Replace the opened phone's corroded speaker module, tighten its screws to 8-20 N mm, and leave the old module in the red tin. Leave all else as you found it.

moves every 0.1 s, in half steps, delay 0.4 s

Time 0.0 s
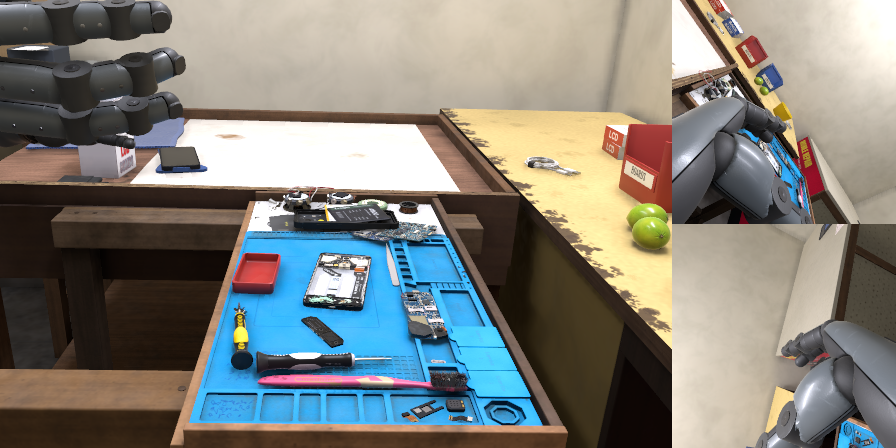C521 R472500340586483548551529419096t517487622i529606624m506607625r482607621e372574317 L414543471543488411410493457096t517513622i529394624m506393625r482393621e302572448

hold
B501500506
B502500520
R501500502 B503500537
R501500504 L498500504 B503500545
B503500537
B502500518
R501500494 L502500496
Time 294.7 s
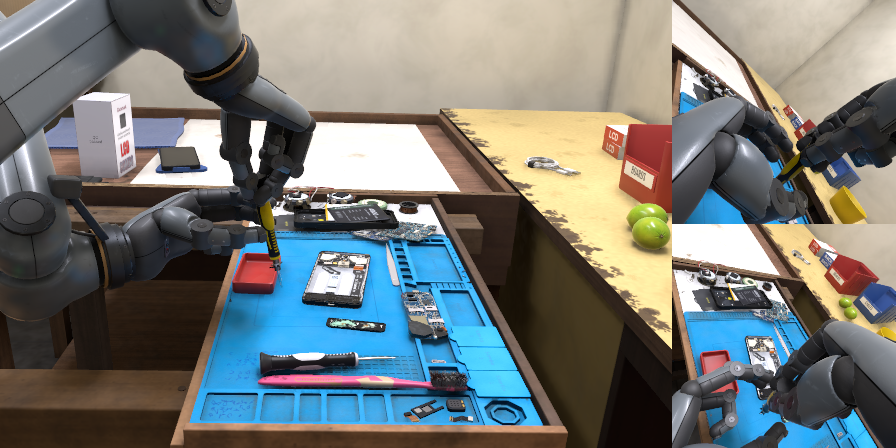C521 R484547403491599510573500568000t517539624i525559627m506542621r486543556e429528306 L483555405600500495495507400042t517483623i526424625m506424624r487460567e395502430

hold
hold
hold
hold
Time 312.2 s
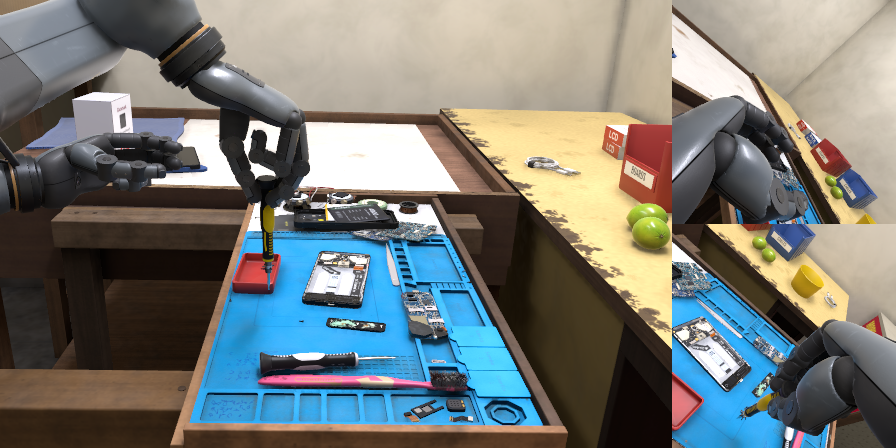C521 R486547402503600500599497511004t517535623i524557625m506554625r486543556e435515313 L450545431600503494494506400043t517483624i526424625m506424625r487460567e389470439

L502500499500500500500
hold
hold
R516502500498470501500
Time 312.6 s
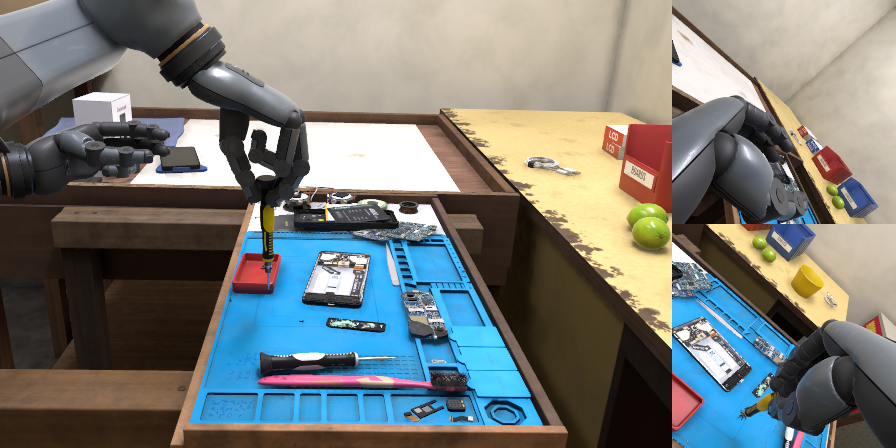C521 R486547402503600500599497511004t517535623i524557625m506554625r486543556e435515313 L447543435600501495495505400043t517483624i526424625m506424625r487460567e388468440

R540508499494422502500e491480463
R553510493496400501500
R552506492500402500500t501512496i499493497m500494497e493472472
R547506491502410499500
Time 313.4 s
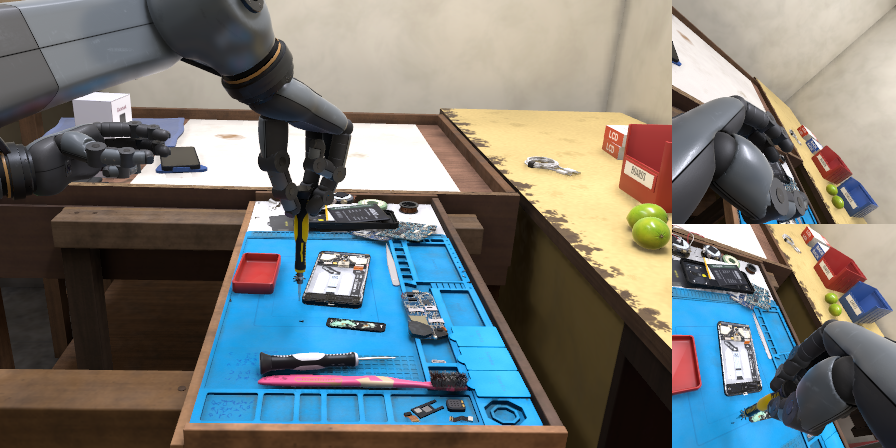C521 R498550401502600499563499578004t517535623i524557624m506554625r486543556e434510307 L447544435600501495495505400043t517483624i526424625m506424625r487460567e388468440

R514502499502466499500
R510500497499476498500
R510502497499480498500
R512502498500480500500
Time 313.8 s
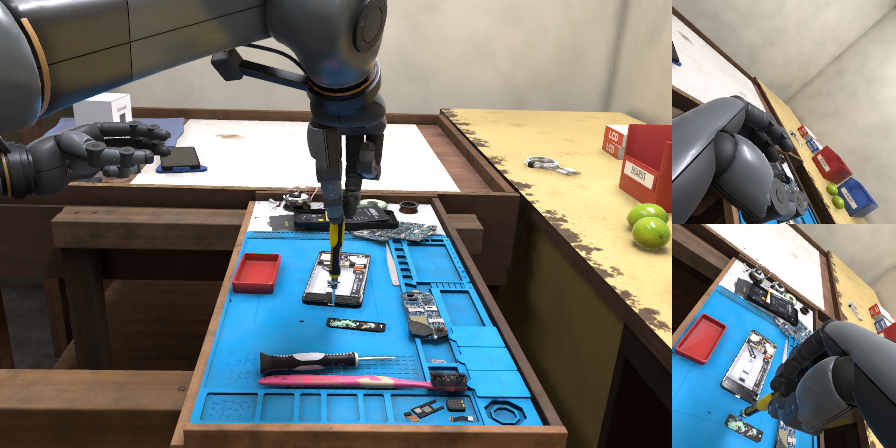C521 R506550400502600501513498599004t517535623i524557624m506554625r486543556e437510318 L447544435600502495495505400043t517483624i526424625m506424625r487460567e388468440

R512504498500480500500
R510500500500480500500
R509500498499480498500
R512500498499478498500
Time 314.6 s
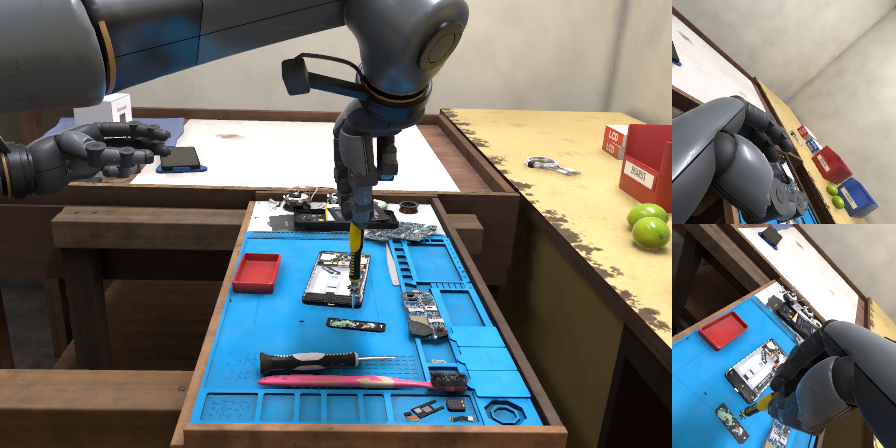C521 R510551399502600502481498598004t517535623i524557624m506554625r486543556e439507336 L447544435600501495495505400043t517483624i526424625m506424625r487460567e388468440

R499502496
R500500497500500500500
hold
L498500501
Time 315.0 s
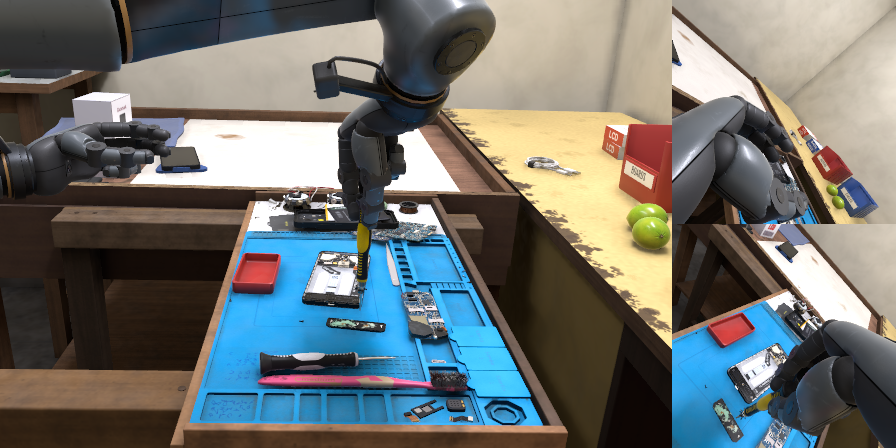C521 R511552400502600502472498596004t517535623i524557624m506554625r486543556e437502351 L447544435600501495495505400043t517483624i526424625m506424625r487460567e388468440

hold
hold
hold
hold
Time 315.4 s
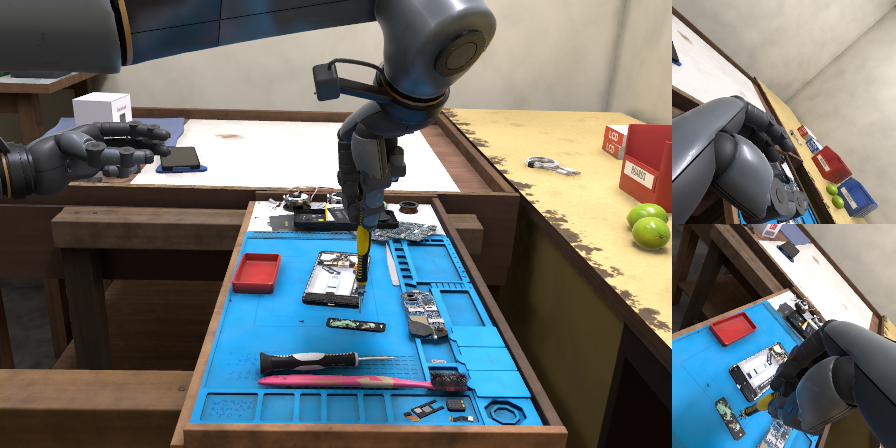C521 R511552399502600502472498596004t517535623i524557624m506554625r486543556e437502350 L447544435600501495495505400043t517483624i526424625m506424625r487460567e388468440

R499502498e504514482 Le502500499
R496504495
R495504494
R498502497
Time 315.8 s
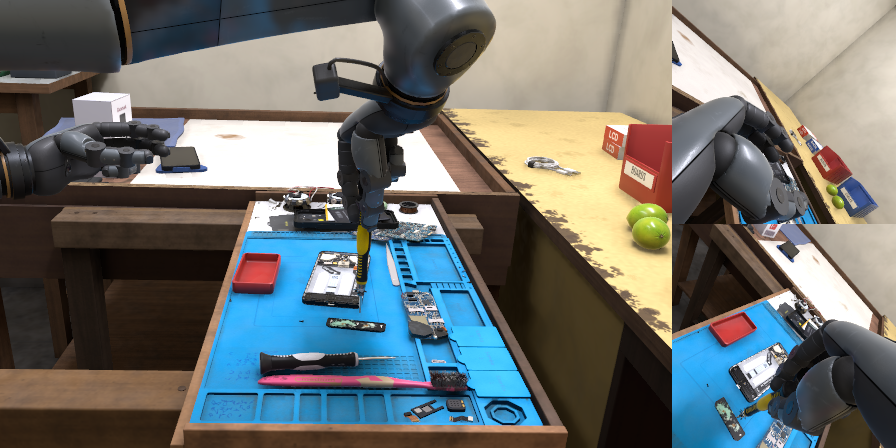C521 R511552399502600502472498596004t517535623i524557624m506554625r486543556e437502350 L447544435600501495495505400043t517483624i526424625m506424625r487460567e388468440

hold
hold
hold
hold
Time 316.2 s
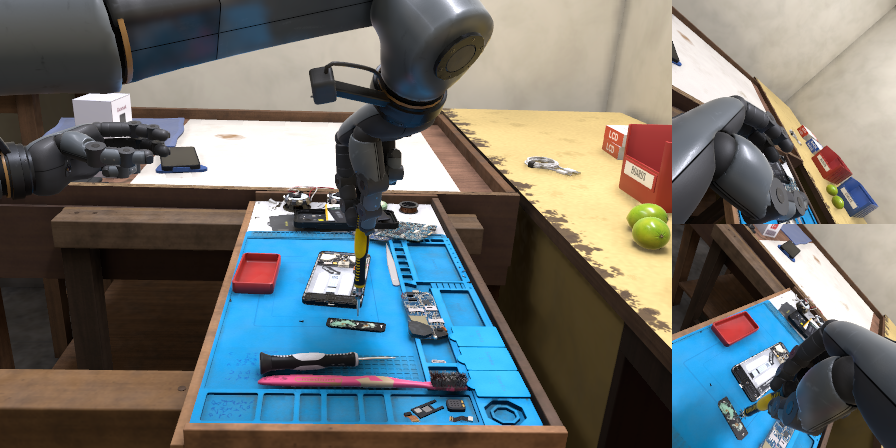C521 R511553398502600502472498596004t517535623i524557624m506554625r486543556e438506345 L447544435600501495495505400043t517483624i526424625m506424625r487460567e388468440

hold
hold
hold
hold
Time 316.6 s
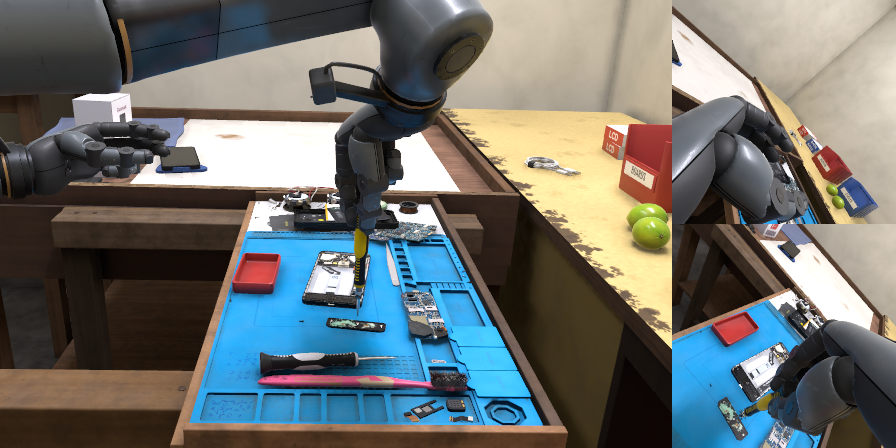C521 R511553399502600502472498596004t517535623i524557624m506554625r486543556e438506345 L447544435600501495495505400043t517483624i526424625m506424625r487460567e388468440

R499500498
hold
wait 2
R501504504
R501508504
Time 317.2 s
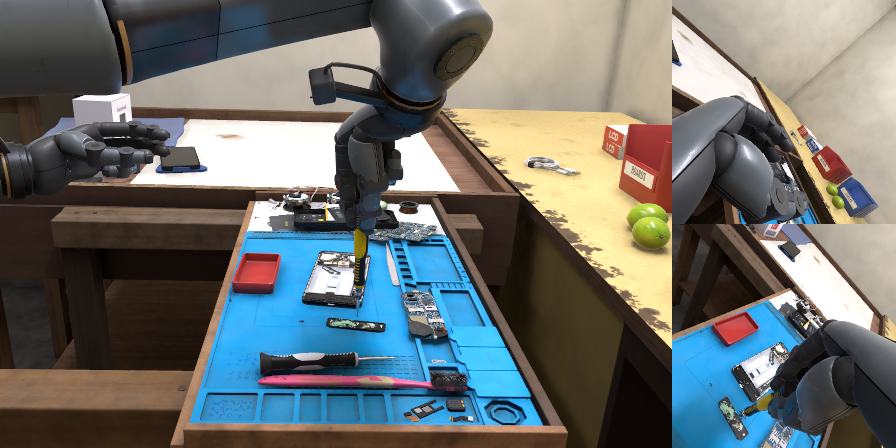C521 R511553398502600502472498596004t517535623i524557624m506554625r486543556e438506344 L447544435600501495495505400043t517483624i526424625m506424625r487460567e388468440

R500506503
hold
R500500500
hold
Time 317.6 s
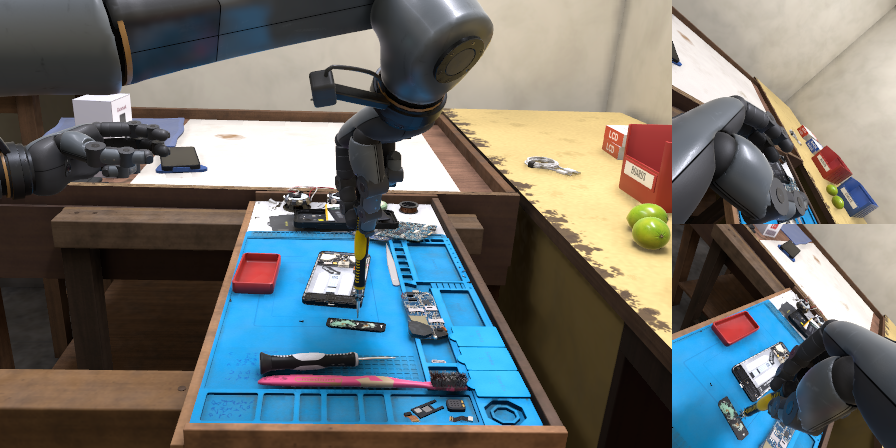C521 R511554399502600502472498596004t517535623i524557624m506554625r486543556e438506346 L447544435600501495495505400043t517483624i526424625m506424625r487460567e388468440

hold
hold
hold
hold
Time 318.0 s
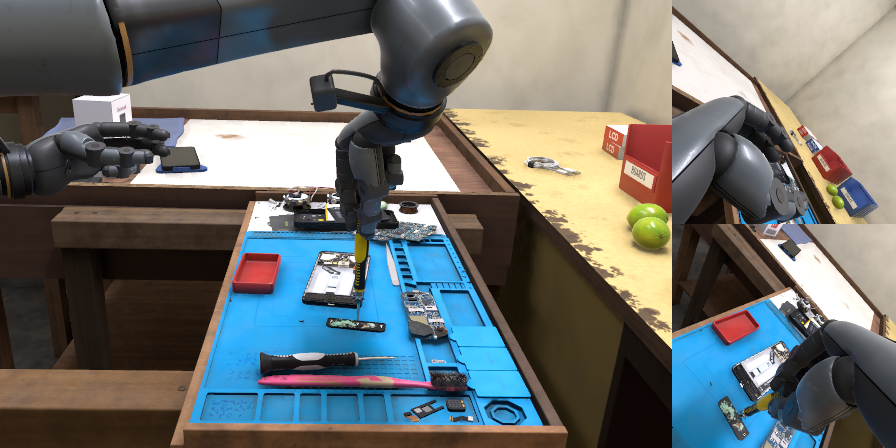C521 R511554399502600502472498596004t517535623i524557624m506554625r486543556e438506346 L447544435600501495495505400043t517483624i526424625m506424625r487460567e388468440

R500498500
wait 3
R500500500
hold
hold
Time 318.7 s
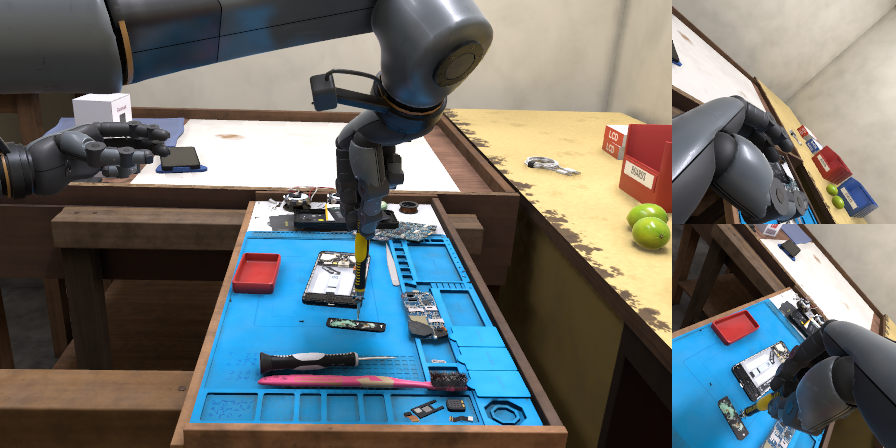C521 R511554399502600502472498596004t517535623i524557624m506554625r486543556e438505347 L447544435600501495495505400043t517483624i526424625m506424625r487460567e388468440

hold
R499502498
hold
R499504498
R500504500
hold
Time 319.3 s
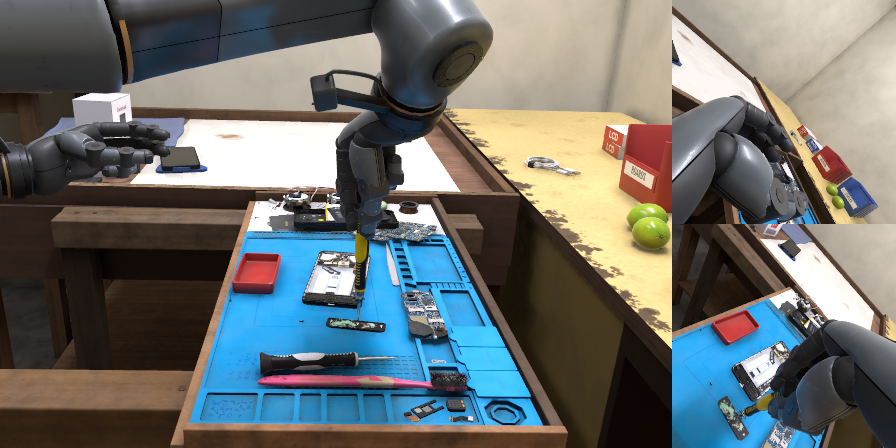C521 R511554399502600502472498596004t517535623i524557624m506554625r486543556e438506347 L447544435600501495495505400043t517483624i526424625m506424625r487460567e388468440

hold
hold
hold
hold
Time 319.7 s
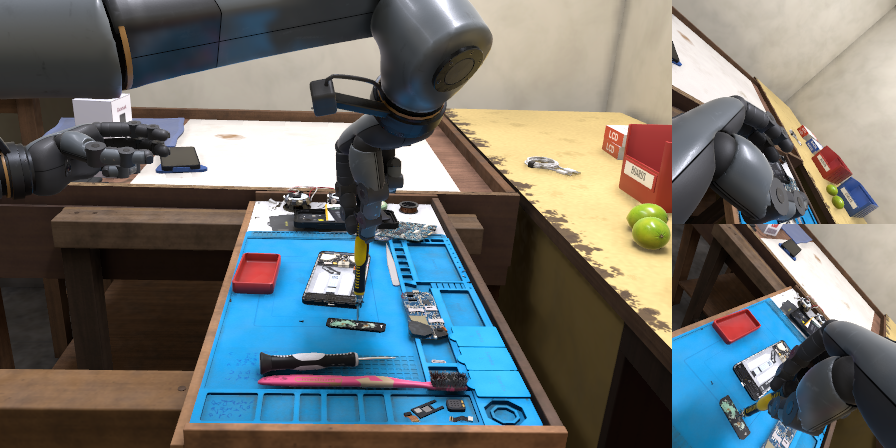C521 R511555399502600502472498596004t517535623i524557624m506554625r486543556e438506347 L447544435600501495495505400043t517483624i526424625m506424625r487460567e388468440

Rm500493496
hold
hold
hold
R500502500t500507498i500495499m500495498
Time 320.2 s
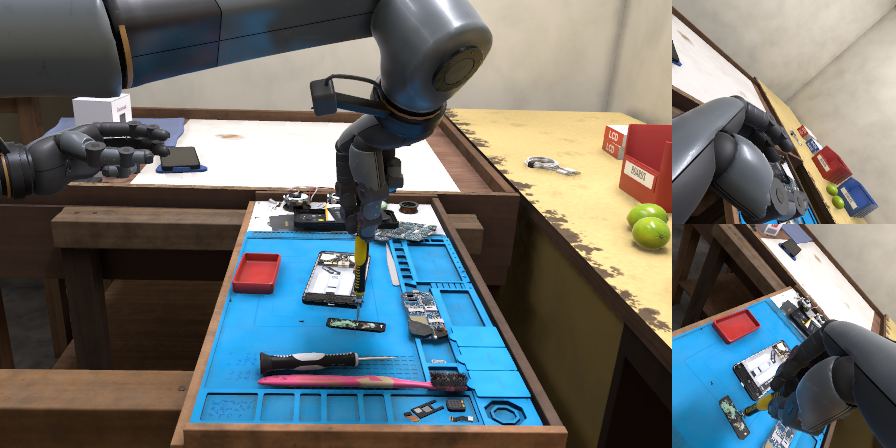C521 R511555399502600502472498596004t517535623i524557624m506554625r486543556e438506347 L447544435600501495495505400043t517483624i526424625m506424625r487460567e388468440

hold
hold
Rt501509497m500495497
Rt501511497i500494498m500494497
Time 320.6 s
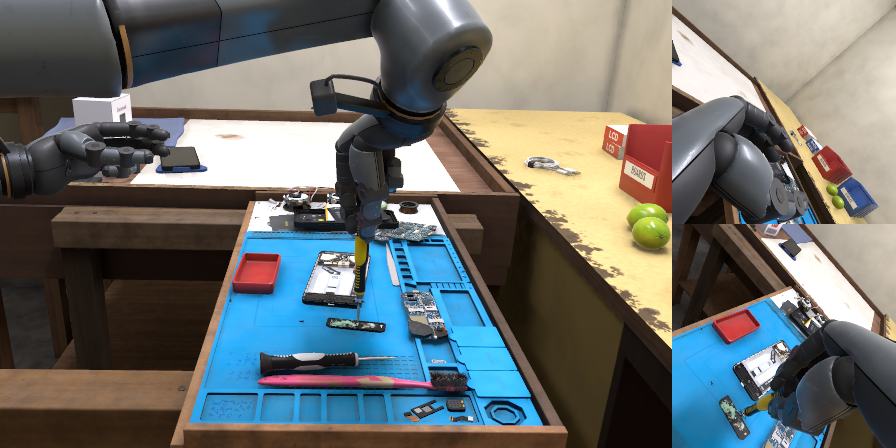C521 R511555399502600502472498596004t517535623i524557624m506554624r486543556e438506347 L447544435600501495495505400043t517483624i526424625m506424625r487460567e388468440

Rt501512496m500494496
hold
hold
Rt501509497i500495498m500495497
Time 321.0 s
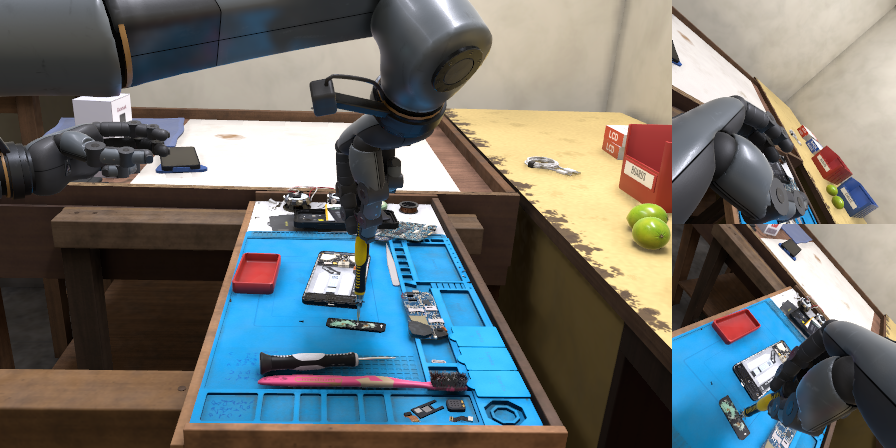C521 R511555399502600502472498596004t516535623i524556625m506553624r486543556e438506347 L447544435600501495495505400043t517483624i526424625m506424625r487460567e388468440

Rt500507498m500495498
hold
hold
Rt501508498
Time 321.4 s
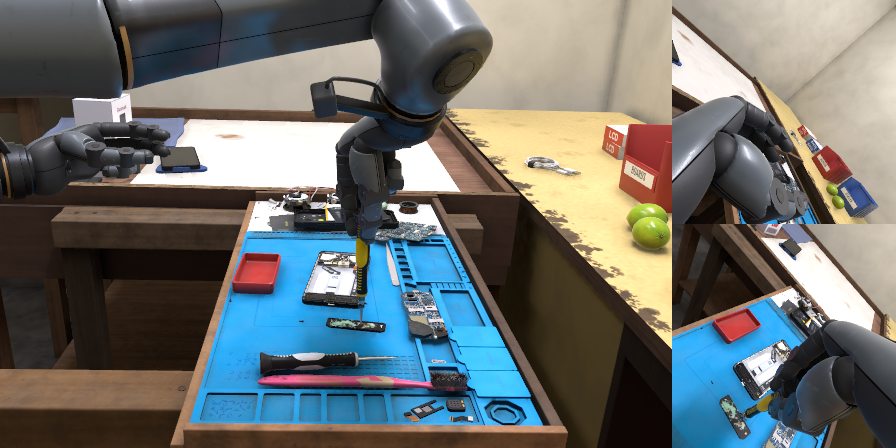C521 R511555399502600502472498596004t516535623i524557625m506554624r486543556e438506347 L447544435600501495495505400043t517483624i526424625m506424625r487460567e388468440

hold
hold
hold
hold
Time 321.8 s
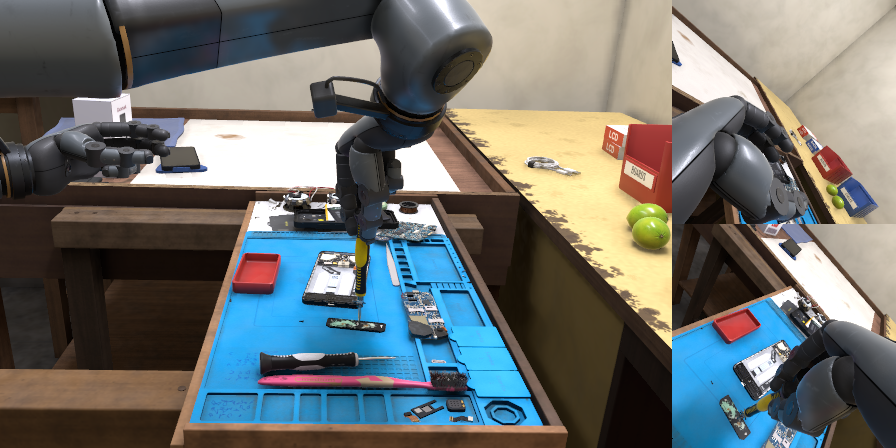C521 R511555399502600502472498596004t516534623i524556625m506554624r486543556e438506347 L447544435600501495495505400043t517483624i526424625m506424625r487460567e388468440

R500496500
hold
R499494498
R499494498
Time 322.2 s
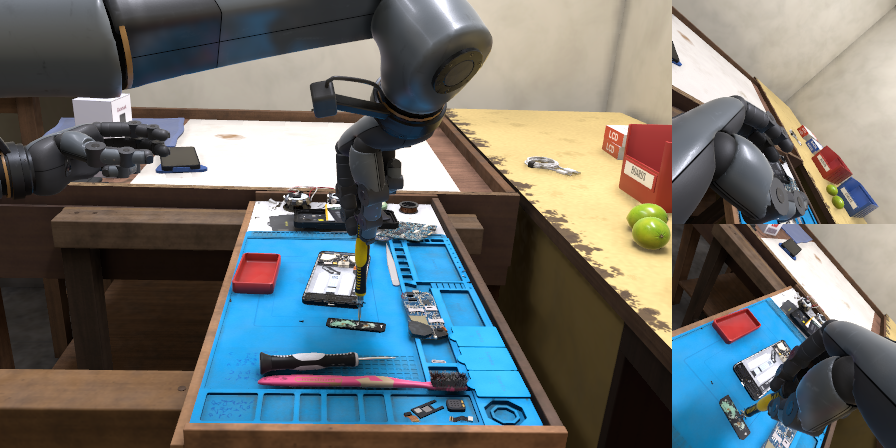C521 R511555399502600502472498596004t516534623i524556625m506554624r486543556e438506347 L447544435600501495495505400043t517483624i526424625m506424625r487460567e388468440

hold
hold
hold
hold
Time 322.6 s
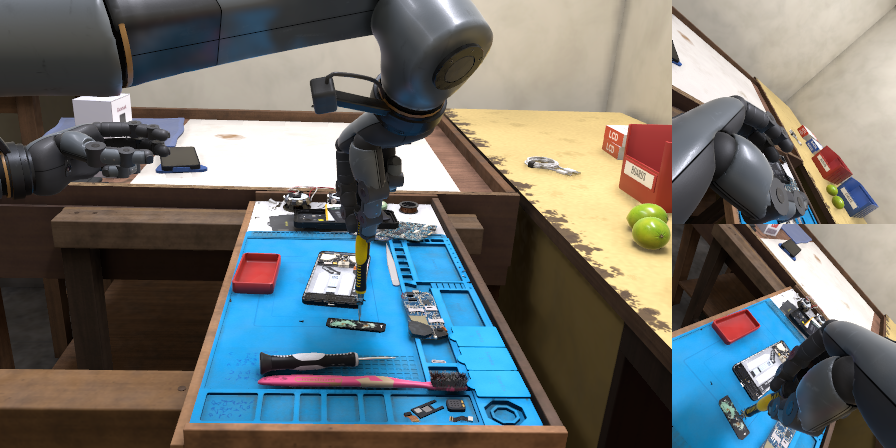C521 R511554399502600502472498596004t516534623i524556625m506554624r486543556e438506346 L447544435600501495495505400043t517483624i526424625m506424625r487460567e388468440

hold
R500498500
R498496501
R498494501
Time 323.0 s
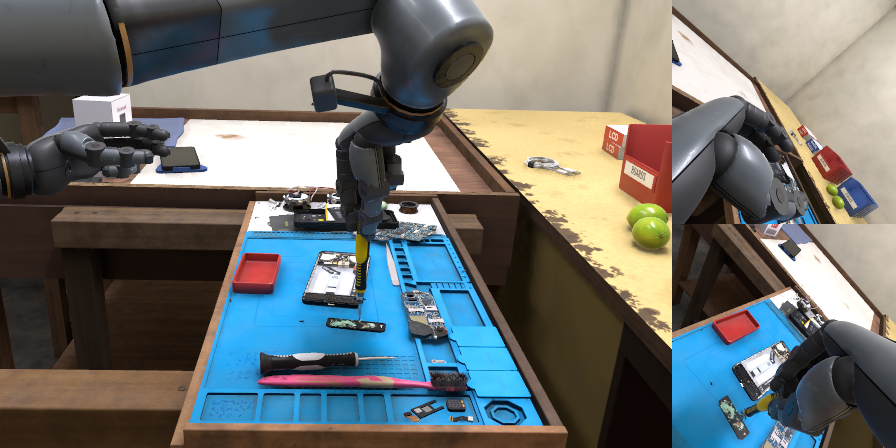C521 R511554399502600502472498596004t516534623i524556625m506554624r486543556e438506346 L447544435600501495495505400043t517483624i526424625m506424625r487460567e388468440

R500490500
R500488500
R500488500
R500488500
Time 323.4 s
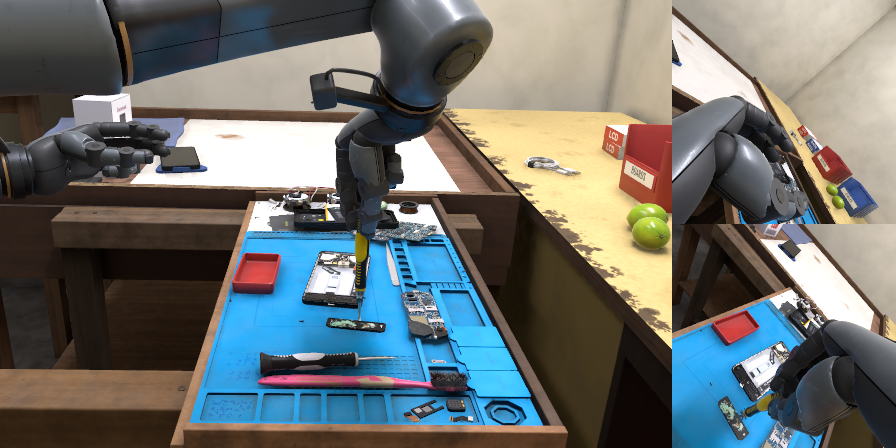C521 R511553399502600502472498596004t516534623i524556625m506554624r486543556e438506346 L447544435600501495495505400043t517483624i526424625m506424625r487460567e388468440

hold
hold
hold
R491498517
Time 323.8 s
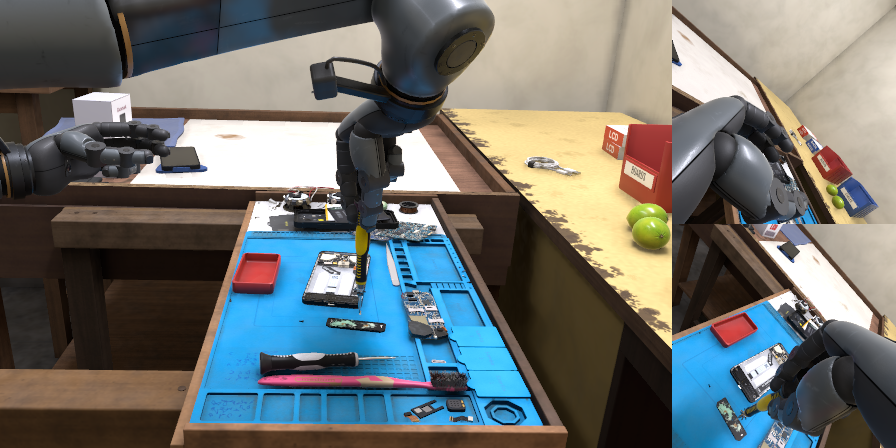C521 R511551399502600502472498596004t516534623i524556625m506554624r486543556e438504346 L447544435600501495495505400043t517483624i526424625m506424625r487460567e388468440

R485498535
R481498543
R481500543
R481504543
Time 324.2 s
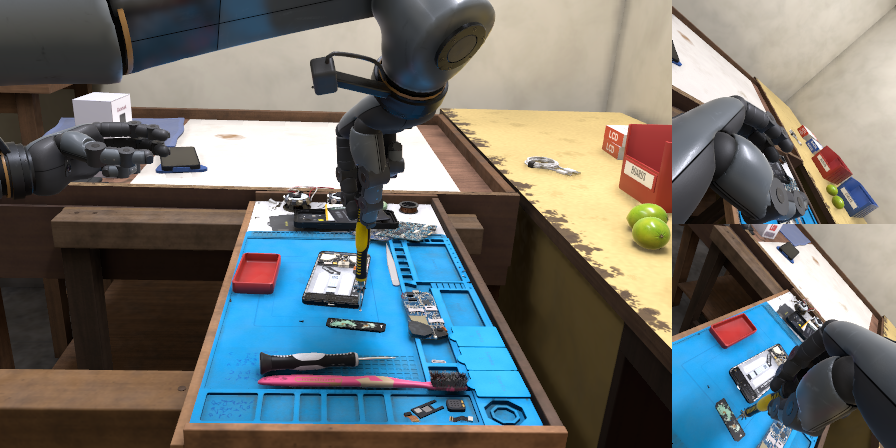C521 R510551400502600502472498596004t516534623i524556625m506554624r486543556e438505346 L447544435600501495495505400043t517483624i526424625m506424625r487460567e388468440

R482508542
R488506527
hold
hold
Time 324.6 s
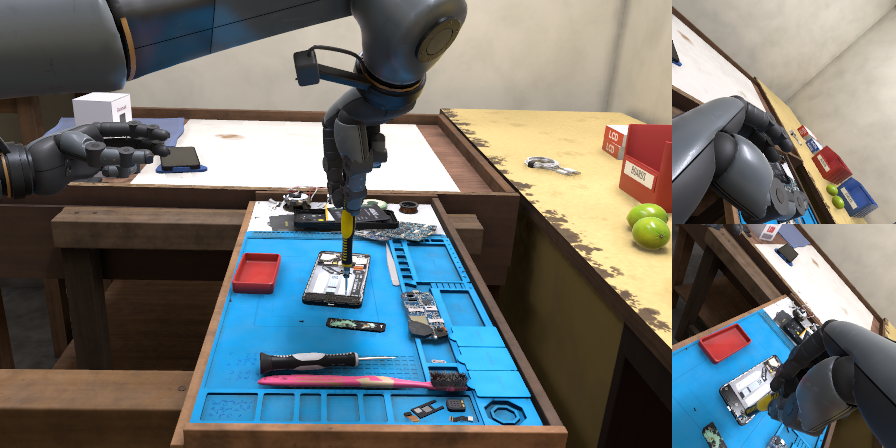C521 R506551410502600502472498596004t516534623i524556625m506554624r486543556e437507347 L447544435600501495495505400043t517483624i526424625m506424625r487460567e388468440

hold
hold
R498504497
R493506495
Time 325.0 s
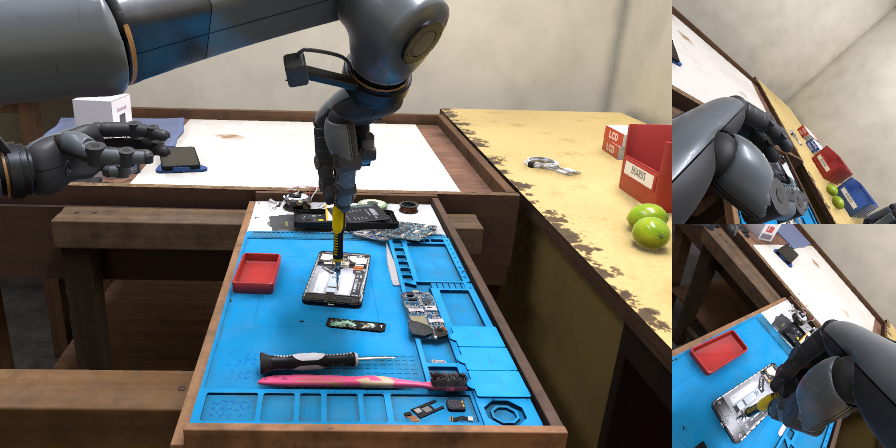C521 R505552413502600502472498596004t516534623i524556625m506554624r486543556e437508348 L447544435600501495495505400043t517483624i526424625m506424625r487460567e388468440

hold
hold
R500500500
hold
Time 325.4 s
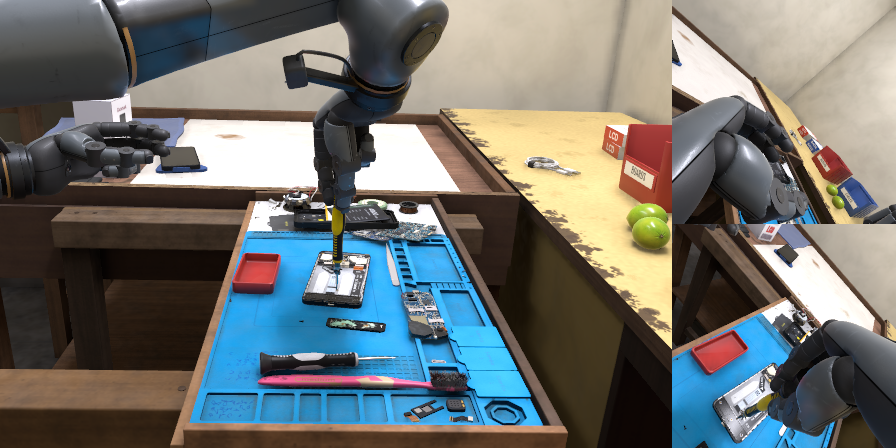C521 R504552413502600502472498596004t516534623i524556625m506554624r486543556e437510346 L447544435600501495495505400043t517483624i526424625m506424625r487460567e388468440

hold
R499500498
R496500498
hold
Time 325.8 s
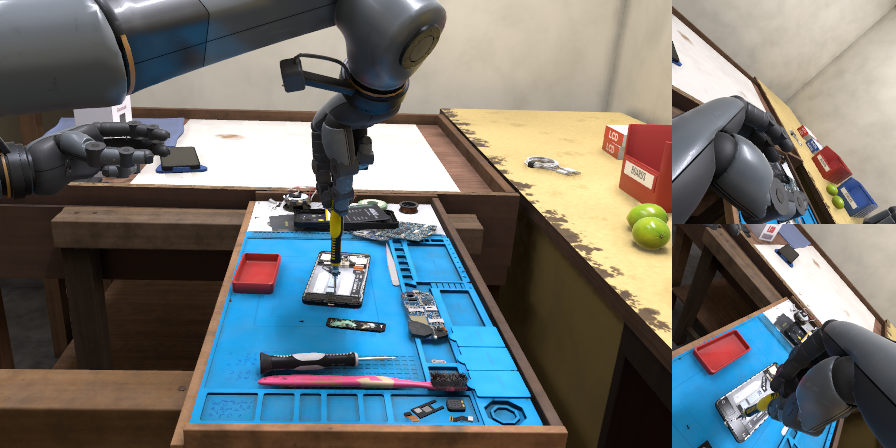C521 R504553412502600502472498596004t516534623i524556625m506554624r486543556e437510346 L447544435600501495495505400043t517483624i526424625m506424625r487460567e388468440

hold
hold
R500502500
R500504500
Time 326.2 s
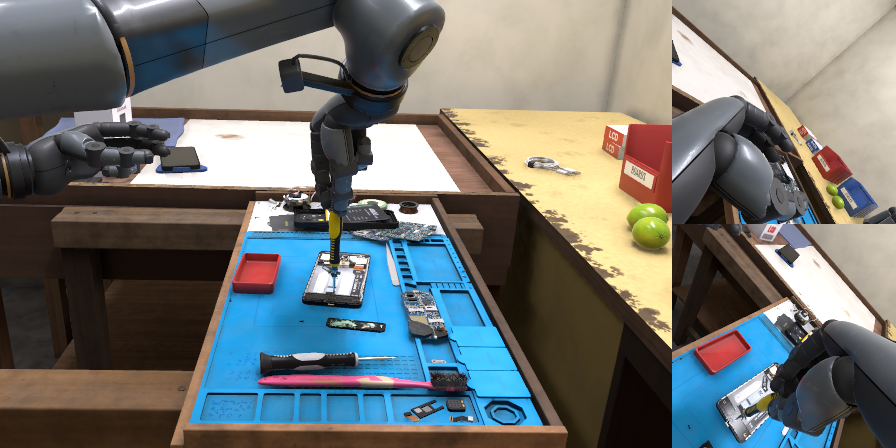C521 R504553412502600502472498596004t516534623i524556625m506554624r486543556e437511345 L447544435600501495495505400043t517483624i526424625m506424625r487460567e388468440

R500504500
R500504500
hold
hold
hold
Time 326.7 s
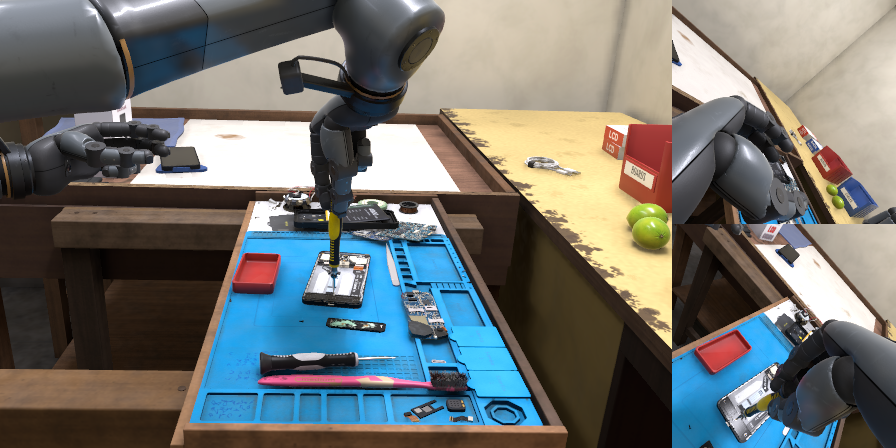C521 R504553412502600502472498596004t516534623i524556625m506554624r486543556e437511345 L447544435600501495495505400043t517483624i526424625m506424625r487460567e388468440

R500502500
R500506500
hold
hold
hold
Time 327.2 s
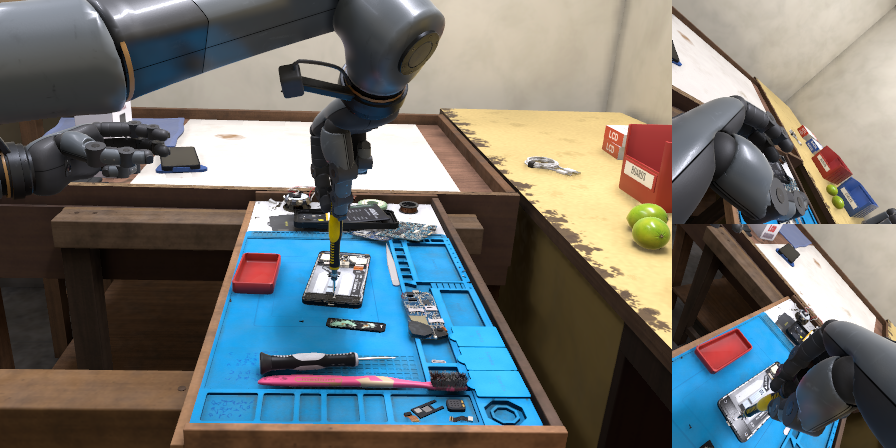C521 R504554412502600502472498596004t516534623i524556625m506554624r486543556e437511345 L447544435600501495495505400043t517483624i526424625m506424625r487460567e388468440

hold
hold
hold
hold
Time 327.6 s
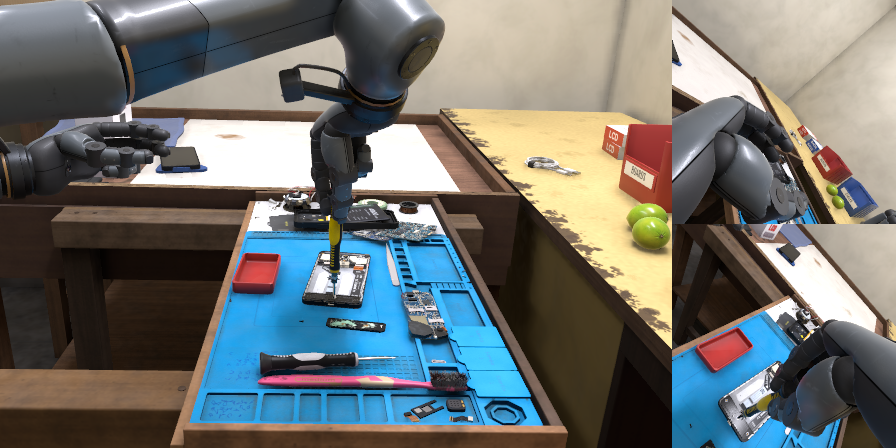C521 R504555412502600502472498596004t516534623i524556625m506554624r486543556e437511345 L447544435600501495495505400043t517483624i526424625m506424625r487460567e388468440

hold
hold
hold
hold
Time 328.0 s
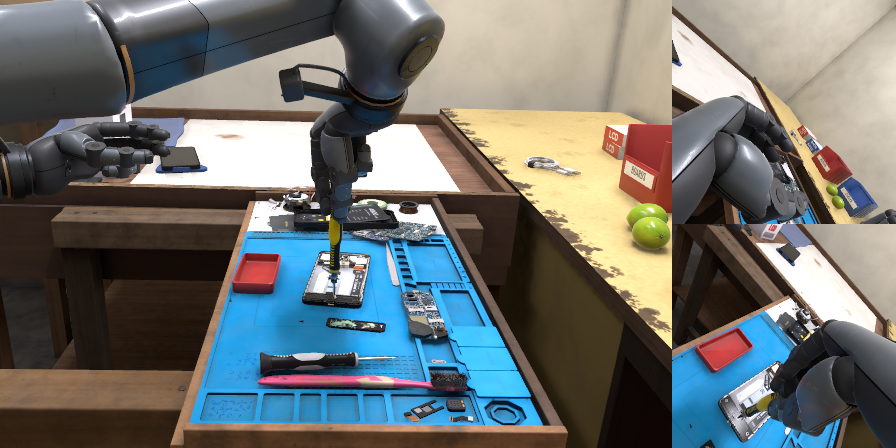C521 R504555412502600502472498596004t516534623i524556625m506554624r486543556e437511345 L447544435600501495495505400043t517483624i526424625m506424625r487460567e388468440

hold
hold
hold
hold
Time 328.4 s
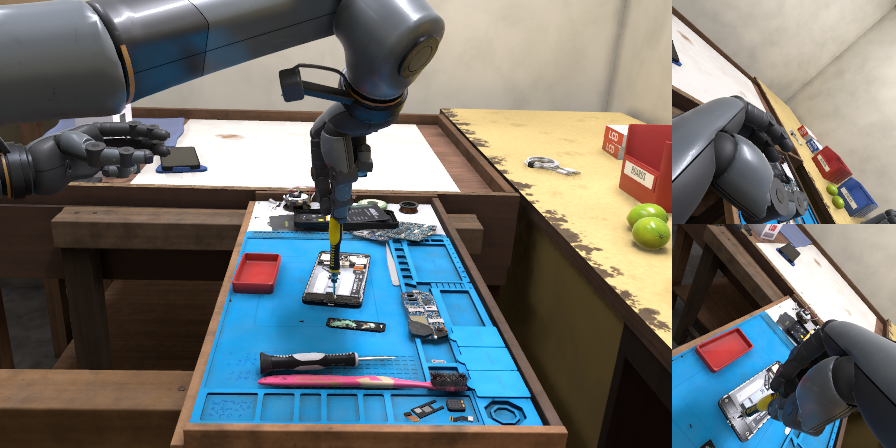C521 R504555412502600502472498596004t516534623i524556625m506554624r486543556e437511345 L447544435600501495495505400043t517483624i526424625m506424625r487460567e388468440

hold
hold
hold
hold
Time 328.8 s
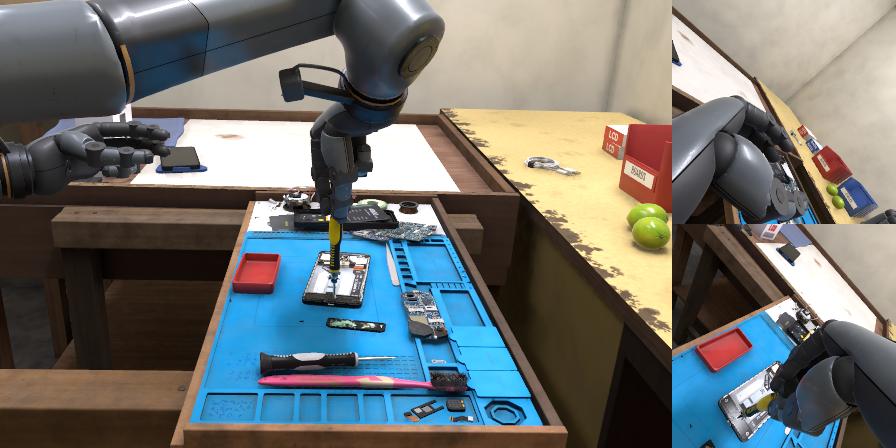C521 R504555412502600502472498596004t516534623i524556625m506554624r486543556e437511345 L447544435600501495495505400043t517483624i526424625m506424625r487460567e388468440

hold
hold
hold
hold
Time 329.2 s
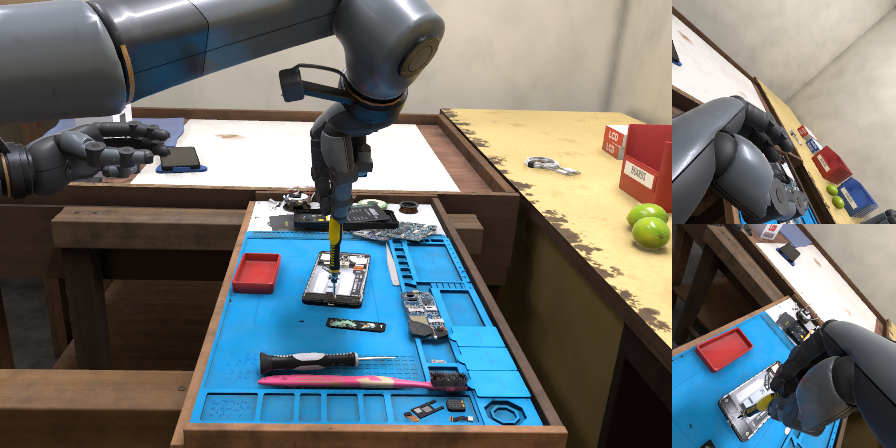C521 R504555412502600502472498596004t516534623i524556625m506554624r486543556e437511345 L447544435600501495495505400043t517483624i526424625m506424625r487460567e388468440

hold
hold
Rt502509497m500496498
R498498501
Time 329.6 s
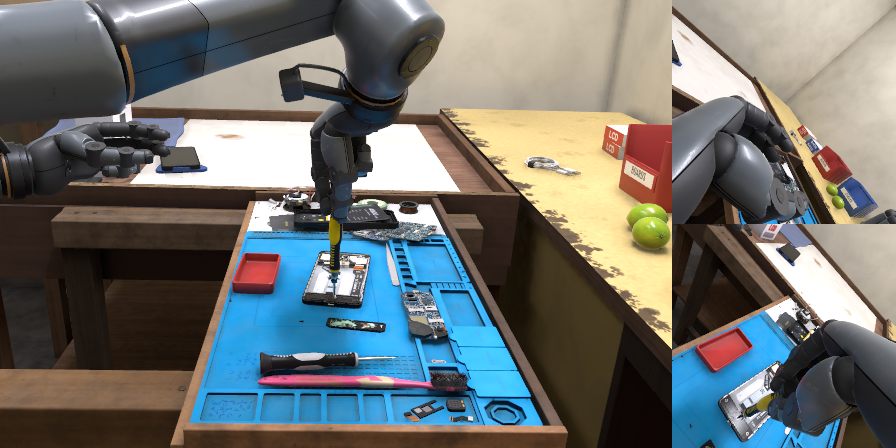C521 R504555412502600502472498596004t516534623i524556625m506554624r486543556e437511345 L447544435600501495495505400043t517483624i526424625m506424625r487460567e388468440

R498496501
R500496500
R500496500
hold
